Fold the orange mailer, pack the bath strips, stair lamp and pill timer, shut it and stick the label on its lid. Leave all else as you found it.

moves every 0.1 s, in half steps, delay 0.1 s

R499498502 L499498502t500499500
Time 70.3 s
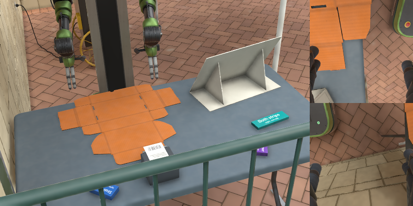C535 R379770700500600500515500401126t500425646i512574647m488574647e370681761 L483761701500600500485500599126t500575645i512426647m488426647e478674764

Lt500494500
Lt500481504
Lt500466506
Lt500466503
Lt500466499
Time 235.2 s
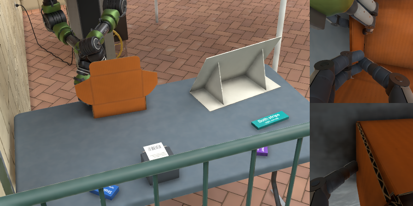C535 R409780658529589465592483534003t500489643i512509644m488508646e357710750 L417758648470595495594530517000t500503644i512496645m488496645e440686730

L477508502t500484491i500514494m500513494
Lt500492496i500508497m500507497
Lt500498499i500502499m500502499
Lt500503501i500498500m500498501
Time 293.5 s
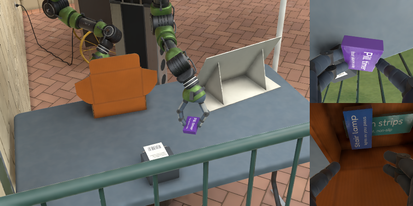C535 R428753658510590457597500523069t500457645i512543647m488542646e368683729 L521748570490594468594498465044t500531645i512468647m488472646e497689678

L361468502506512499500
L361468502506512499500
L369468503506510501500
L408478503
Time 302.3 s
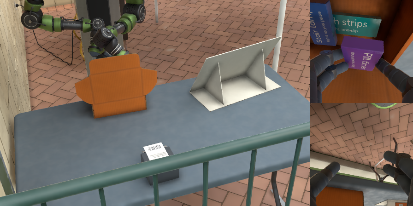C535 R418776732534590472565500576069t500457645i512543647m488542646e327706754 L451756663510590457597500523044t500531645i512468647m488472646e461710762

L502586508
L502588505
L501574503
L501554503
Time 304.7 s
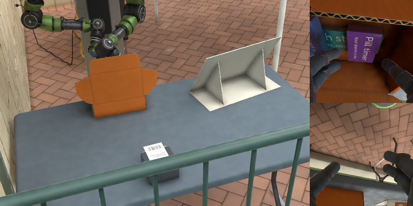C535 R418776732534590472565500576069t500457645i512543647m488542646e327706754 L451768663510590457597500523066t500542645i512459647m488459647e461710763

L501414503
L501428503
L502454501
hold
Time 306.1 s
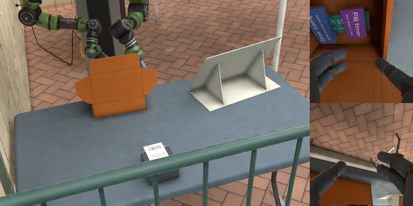C535 R415771719537588469564501577046t500468646i512532647m488531646e323704761 L463749663484590460599514494044t500530646i512469647m488470647e466711769

R468454381485496490500t500503500i500497500m500498500 L618466504451568519500t500496500i500504500m500504500
R467454378488496489500t500503500i500498500m500499500 L615468489442560512500i500505500m500505500
R467456378489494487500t500507498i500494499m500495499 L609470470435550506500t500499500i500501500m500500501
R468456377491494486500t500501500i500499500m500499500 L602474445437540503500t500495499i500504499m500503499
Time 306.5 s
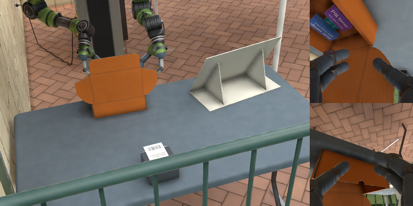C535 R410763699542583464562502579037t500474645i512527647m488527646e326703778 L481744662456575451585518451037t500527645i512473647m488473647e469712780

R466456376491494486500t500504499i500496499m500497500 L590480432443532501500t500499500i500502500m500502500
R467456374491494486500t500498501i500500501m500500501 L563486445460520499500t500497499i500503499m500504499
R466458373491492486500 Lt500502500i500500501m500501500
R465458375492490485500i500501500
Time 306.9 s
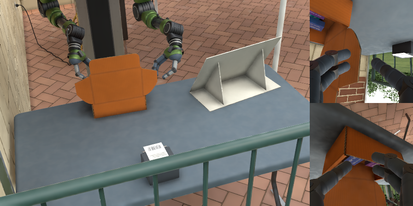C535 R406756678550578464558500581032t500476645i512525647m488525646e342705787 L495741652445558440575502434032t500524645i512475646m488475646e473712775

R464458377492490485500 Lt500502501
R465458377492488485500
R466458376491488484500
R469458375491486484500
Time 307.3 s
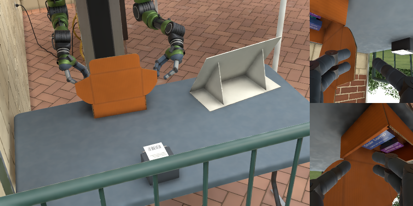C535 R401749657560572465553498585034t500474646i512525646m488525647e356710778 L495740652445557439575500433034t500526646i512474647m488475646e473712774

R471460376489482483500
R473462377488478480500 L499498502
R474466382484476480500
R482474415486482484500
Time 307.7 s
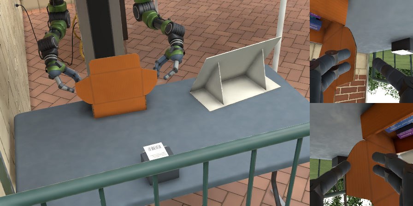C535 R396743636571563468543498590034t500474646i512525646m488525647e361712759 L495740651445557439575500433034t500526646i512474647m488475646e473712774

R489484456
hold
hold
hold
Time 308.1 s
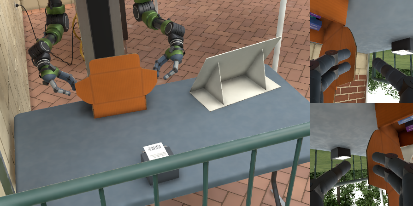C535 R395740627576557470537500593034t500474646i512525646m488525647e361712747 L495740651445557439575500433034t500526646i512474647m488475646e473712774

hold
hold
hold
R501500503
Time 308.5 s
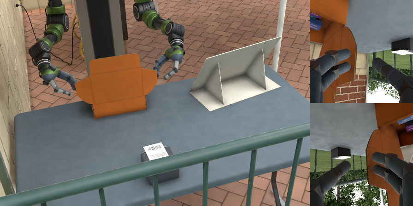C535 R395740628576557470537500593034t500474646i512525646m488525647e361712747 L495740651445557439575500433034t500526646i512474647m488475646e473712774

hold
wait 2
R528498506t500504500i500497500m500495500 L473498495t500495500i500505500m500503501
R557498512t500505500i500496500 L446498487i500506500m500504501
R578498519t500505500i500496500m500494500 L424498482t500494500i500506500m500505500
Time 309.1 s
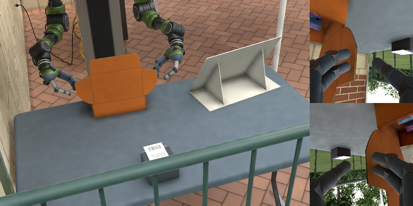C535 R396740628576557469537500593033t500475646i512525646m488524647e361712748 L494740651445557439575500433033t500525646i512475647m488476646e473712774

R580498520t500505500i500496500m500494500 L422498481t500494500i500506500m500506500
R558498515t500505500i500496500m500495500 L443498488t500495500i500506500m500506500
Rt500505500i500496500m500494500 Lt500494500i500506500m500506500
Rt500505500i500496500m500500499 Lt500494500i500506500m500506500
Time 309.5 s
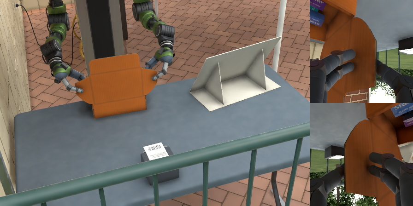C535 R408741630576557470537500593020t500482646i512520646m488518647e362712750 L482740648446558439575500433018t500518646i512483647m488482647e471712775

Rt500505500i500496500m500501500 Lt500494500i500506500m500506500
Rt500505500i500496500 Lt500494500i500506500m500501500
Rt500505500i500496500 Lt500500499i500506499
Rt500505500i500496500 Lt500498499i500502499m500503499
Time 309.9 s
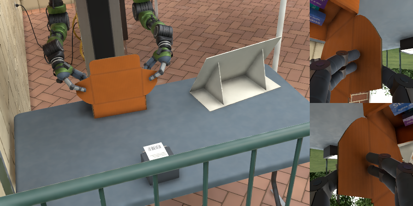C535 R410741631576557469537500593012t500487646i512515646m488517647e362712750 L481740648445557439575500433007t500512646i512490647m488486648e471712776

R499498502500502500500t500500499i500496500 L499500502500498500500t500491496i500506497m500510496
R499500506500514500500t500499500i500496501 L497500505499486502500t500483493i500511495m500516494
R501500512499526497500i500496500 L495500509496474503500t500479489i500515492m500520491
R501500514497536496500i500495500 L493500512496464503500t500481490
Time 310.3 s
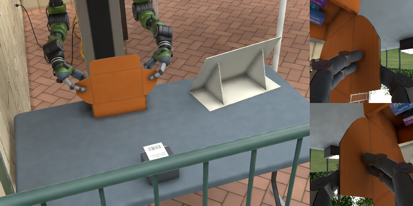C535 R409741631576557468539500592008t500489646i512511647m488517647e362712751 L481740648447557438576500435002t500509645i512493646m488487647e471712776

R502498517496540495500t500502499i500499499m500499499 L493500512495460502500
R502498517494540494500t500509496i500494497m500493498 L492500511494458503500m500518492
R505498516493540492500t500516493i500490495m500488496 L492500511491458504500
R506498514493542492500t500518490i500486493m500485494 L490500510489458503500
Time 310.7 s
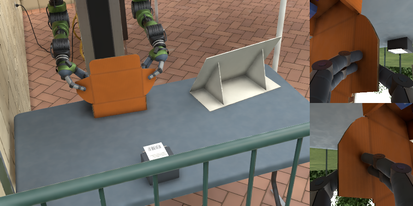C535 R409741633568555452558500581006t500490645i512508646m488516646e361712758 L480740650460555427588500452001t500508644i512494645m488488647e469712783

R505498516491542491500t500518491i500484493m500485494 L489500512487458502500
R505498516490542493500t500517491i500484492 L487500511487458502500
R506498519489542492500 L486500513486458504500
R509498521487540491500i500484492 L483500516485458503500
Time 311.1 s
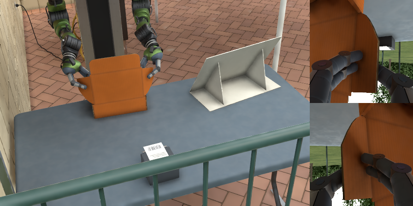C535 R410741635557550435575500566001t500493644i512508646m488513646e359712763 L479741651478550416597500474000t500508644i512494645m488488647e469712789

R515500526485538490500 L475500516481460501500
R531500530482534491500 L459500512479464500500
R545498531482530491500 L446500508479470500500
R541496522486520492500m500492496 L453498502484480500500t500483491m500514493
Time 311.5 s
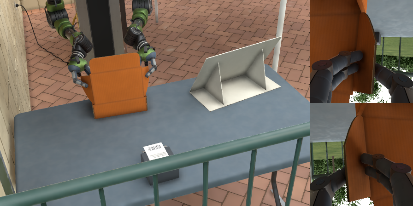C535 R412741639543542420588500547000t500493644i512507645m488510645e357712764 L475741653497542409600500497000t500508644i512494645m488491646e470712790

R527496512i500484492m500495498 Li500516492m500510495
hold
Li500519490m500508496
Ri500481491
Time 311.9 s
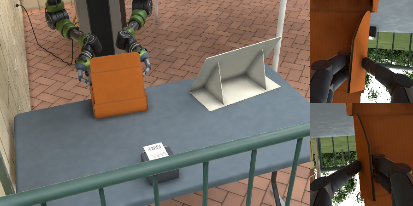C535 R416741641536536414592500539000t500493644i512508646m488508644e357712762 L470741654506536407600500506000t500507644i512492646m488494645e470712788

L494498499
R505502507 L494502503500504500500
R508510518498500499500 L495512509497508501500
R509518530494500499500i500480489m500497499 L496520520496510500500
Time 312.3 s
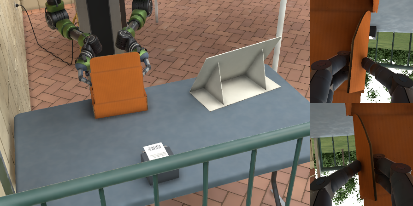C535 R416741641536536414592500538000t500493644i512508647m488508644e357712762 L470741654506535407600500506000t500507644i512492646m488494645e470712788

R505524537492498498500 L494526528491510500500
R502528539490494497500 L491530534489508499500t500484492i500521489
R498534538489492494500 L491534534487508500500
R497538535489492494500 L492538532487508500500
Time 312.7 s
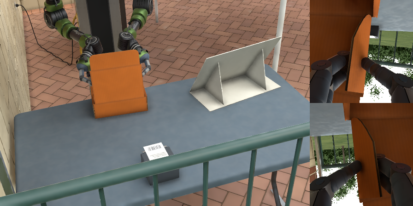C535 R416744646536531412593500538000t500493643i512509647m488507644e355712764 L470743658502531405600500502000t500507643i512491647m488494645e472712793

R497540532489492494500t500515493i500478488 L494540528487508500500
R496542529488492496500 L495542527488508501500t500486493i500522487m500507497
R496542525488492496500 L499540524488506501500
R495544522490492497500i500477486m500498499 L499542520488506501500
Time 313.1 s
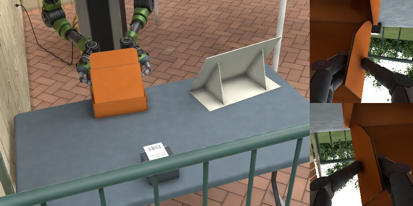C535 R415748652540522411591500541000t500494643i512509648m488507644e351711767 L469748664499522402600500499000t500506643i512491647m488493645e473711798

R496546520491494495500 L500542518488504501500
R496542516493496496500 L500538513t500487495i500523487m500508497
L498526508497502501500
Rt500513495
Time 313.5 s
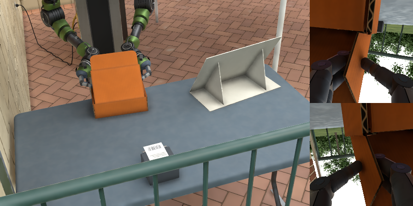C535 R414754655543514411590500543000t500494643i512509647m488508644e350711768 L469754667497514401600500497000t500506643i512491647m488493645e473711799

hold
hold
hold
Lt500493497i500512494m500504499
Lt500499500i500499500m500500501
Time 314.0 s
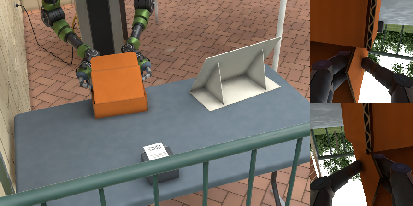C535 R413755656543512411590500544000t500494643i512509647m488509644e350711768 L469756668497513401600500497000t500507643i512492647m488493645e473711799

Ri500477486 Lt500501500i500498500m500499500
Lt500502500i500497500m500497500
R503506499 Lt500503499i500497499m500496499
Lt500507500i500492500m500492500
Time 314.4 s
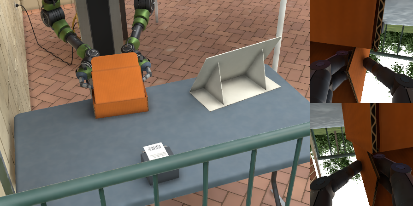C535 R413756656543512411590500544000t500494643i512508647m488509644e350711768 L469756668496514401600500496004t500511644i512489647m488492645e473711799

L500500500t500508501i500493500m500492501
L500500500500500500500t500508501
Rt500512494i500476485m500495498 Lt500506501m500496501
hold
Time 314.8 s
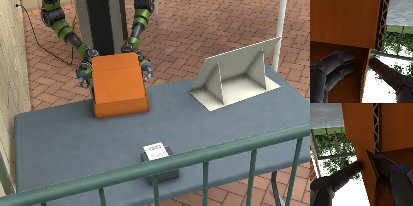C535 R414756656543512411590500544000t500495643i512508647m488510644e350711768 L469756668496514401600500496021t500521645i512482647m488484646e473711799

L502498522t500499501
Rt500511496 L503492558t500497500
L505488593
L504484611
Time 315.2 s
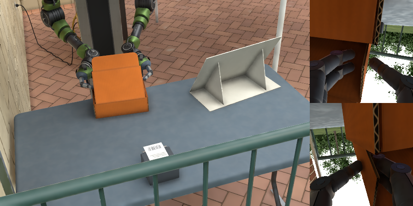C535 R414756656543512411590500544000t500495643i512508647m488510644e350711768 L469755673496514401600500496021t500520646i512482647m488482646e474710801

L493472598496496516500
L471454564489492546500
L451440533486484574500
L441438516490476587500
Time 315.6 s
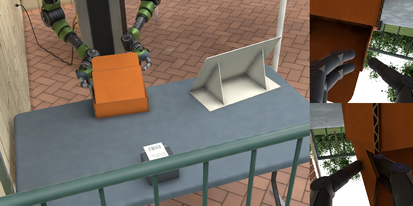C535 R414756656543512411590500544000t500494643i512508647m488510644e350711768 L467750687498510401599515499021t500520645i512482647m488482646e482706814

L439438513497468591500
Rt500511495i500475484m500496499 L439440513504464590500
L442438512511460590500
L443436508518458589500
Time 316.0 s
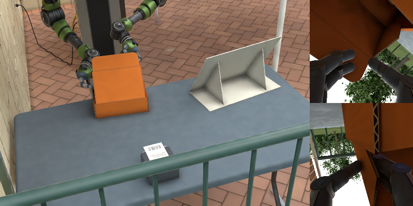C535 R414756656543512411590500544000t500495643i512508647m488510645e350711768 L457739690512510401577562515021t500520645i512482647m488482646e489706810

L445432500524460587500
L446428494526462587500
L450432483530466588500
L455440469531474591500
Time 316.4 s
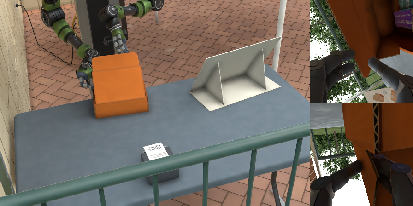C535 R414756656543512411590500544000t500495643i512508647m488510645e350711768 L448728690524532409530587539021t500520645i512482647m488482646e485709801

L465456468526484575500
L478474477516492547500
L490488490
hold
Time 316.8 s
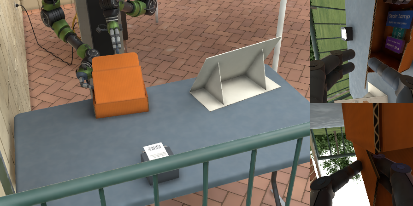C535 R414756656544512411590500544000t500495643i512508647m488510645e350711768 L443722686516553416492585552021t500520645i512482647m488482646e475712793

Rt500510496 L500498500499500502500
hold
hold
L507508508t500498500i500502500m500502500
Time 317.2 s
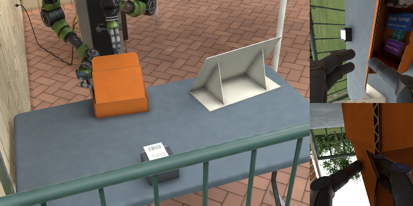C535 R414756656544512411590500544000t500495643i512508647m488510645e350711768 L442722686515553417490585552021t500520645i512482647m488482646e474712792

L511518508500502500500t500495498i500505498m500503499
L516536486t500498500i500502500m500501500
L515554454t500494498i500505498m500504499
L516566432t500501501i500499501m500500501
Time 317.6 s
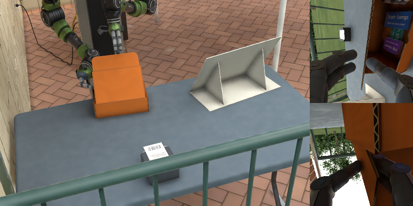C535 R414756656544512411590500544000t500494643i512508647m488510645e350711768 L444726685515553416491585552015t500516645i512485646m488484646e475711794

L513568428t500496499i500503499m500503499
L509548448t500503501i500498501m500499501
L505526473
Lt500503501m500498501
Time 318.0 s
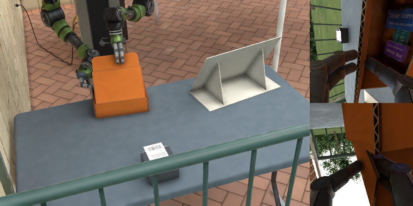C535 R414756656544512411590500544000t500495643i512508647m488510645e350711768 L446736674515553416491585552013t500515645i512486646m488485646e472712789

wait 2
Rt500507497i500481488m500497499
Rt500502499i500493497m500499500
Rt500499500i500501500m500501500
Rt500498500i500502500m500502500
Rt500497500i500503500m500503500
Rt500496500i500504500m500505500
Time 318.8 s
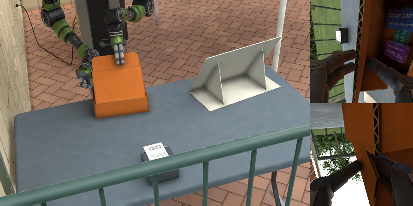C535 R414756656544513411590500544001t500492644i512510647m488511645e350711768 L446736673515553416491585552016t500517645i512484646m488484647e471712789

Rt500485501i500513500m500513501
Rt500481501i500516499m500516501
Rt500485501m500511501
Rt500492501i500507500
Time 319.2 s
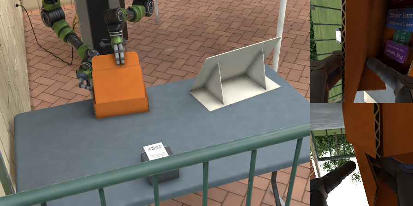C535 R414756656544514411590500544025t500479645i512521647m488522646e351711768 L446736673515553416491585552016t500517645i512484647m488484647e471712789

hold
hold
R498498508
R483494536
R467488571
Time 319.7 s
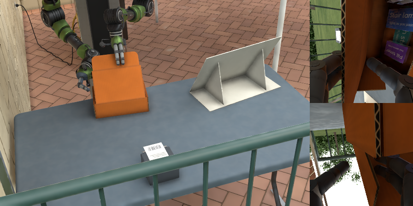C535 R414756656543514411590500544039t500471645i512528647m488527646e350711768 L446736673515553416491585552016t500517645i512484647m488484647e471712789

R454484595
R444484597
R422488562
R405490517502502501500m500501500 L500502504
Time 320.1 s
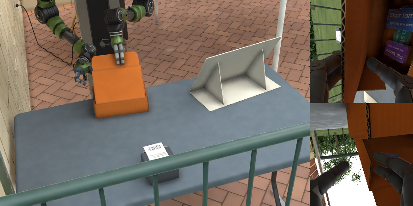C535 R407754669543514411590500544039t500471645i512528647m488527646e339708775 L446736673515553416491585552016t500517645i512484647m488484647e471712789

R424480460516508504500 L498522517
R463466417531512505500 L496546534
R501456387545512506500 L494564545
R525456377555506502500 L493574546
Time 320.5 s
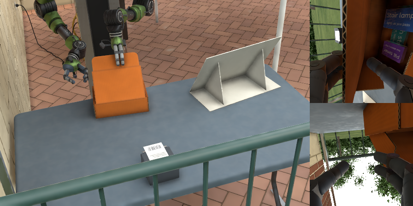C535 R394752666540522411591498540039t500471645i512528647m488528646e340705785 L446739676515553416491585552017t500517645i512483647m488483647e472712791

R546464379564494498500 L494578542m500502499
R566472388572480493500 L495582536i500502499
R587484408576462488500 L496584529
R603492430578446485500 L497580523
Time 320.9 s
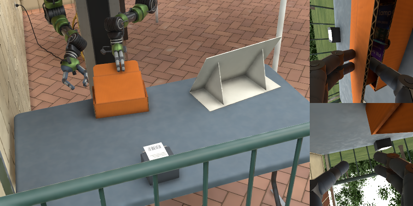C535 R400747645540551424591484537040t500471645i512528647m488528646e354711771 L445752683515553416491585552017t500517645i512483647m488483647e476711797

R615500455578434485500 L499558515
R621506473573428487500 Li500502500m500502500
R624514489569424489500
R624522496566426492500 Lm500503499
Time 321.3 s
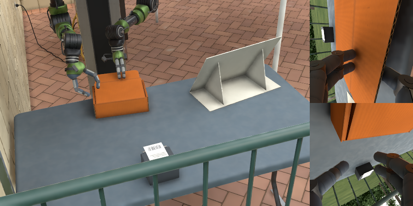C535 R419748636563572469574457551040t500471645i512528647m488528646e367711743 L444763685515553416491585552017t500517645i512483647m488483647e477710799

R613528497558434497500 Li500503499m500503499
R600532494550444499500
R584532495538456502500
R555528500513476500500
